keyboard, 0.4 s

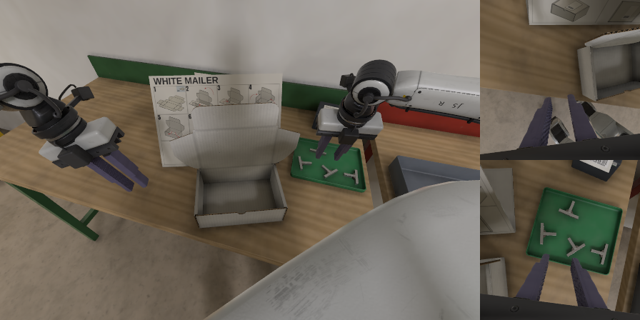R 259 427 407, 7 97 24, 98 -3 -17, 41. L -249 392 279, 31 95 3, 95 -31 9, 30. Base. Head -30 48. Camera 554, 0 74 67, 100 0 0

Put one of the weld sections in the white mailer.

R> d31 w85 i8 e7 l1 z3 L> a1
